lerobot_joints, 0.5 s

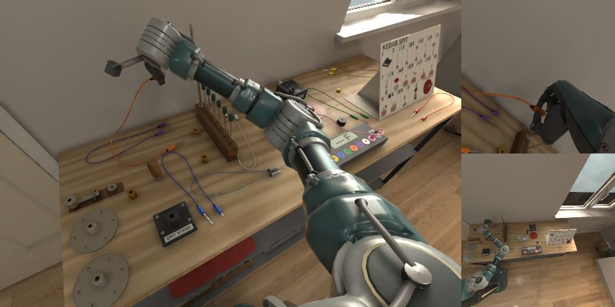R joints 70 31 -50 87 28 -77 34, 729 -150 269, 32 -15 -93, 95 6 32, 0, tips 18 35 106, 19 56 108, 6 45 63, -10 42 56, -22 41 51. Torso joints 636. Base. Camera 122 -43 594, 56 -33 -76, -51 -86 0
{"j1.pos": 69.9, "j2.pos": 31.5, "j3.pos": -50.4, "j4.pos": 87.2, "j5.pos": 27.9, "j6.pos": -76.9, "j7.pos": 33.6, "grip.pos": 1, "thumb_x.pos": 17.8, "thumb_y.pos": 34.8, "thumb_z.pos": 105.5, "index_x.pos": 18.5, "index_y.pos": 55.8, "index_z.pos": 108.2, "middle_x.pos": 6.5, "middle_y.pos": 44.7, "middle_z.pos": 62.7, "ring_x.pos": -9.7, "ring_y.pos": 42.4, "ring_z.pos": 55.9, "little_x.pos": -21.9, "little_y.pos": 41.4, "little_z.pos": 51.2, "t1.pos": 636.2, "forward.pos": 0.0, "left.pos": 0.0, "turn_left.pos": 0.0}

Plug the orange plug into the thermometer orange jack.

{"j1.pos": 75.1, "j2.pos": 31.6, "j3.pos": -49.5, "j4.pos": 90.3, "j5.pos": 25.7, "j6.pos": -80.1, "j7.pos": 32.9, "grip.pos": 0, "thumb_x.pos": 18.7, "thumb_y.pos": 48.3, "thumb_z.pos": 98.3, "index_x.pos": 21.6, "index_y.pos": 41.0, "index_z.pos": 98.9, "middle_x.pos": 6.5, "middle_y.pos": 44.7, "middle_z.pos": 62.7, "ring_x.pos": -9.8, "ring_y.pos": 42.2, "ring_z.pos": 56.0, "little_x.pos": -21.2, "little_y.pos": 40.6, "little_z.pos": 51.9, "t1.pos": 636.2, "forward.pos": -0.1, "left.pos": -0.2, "turn_left.pos": 0.0}
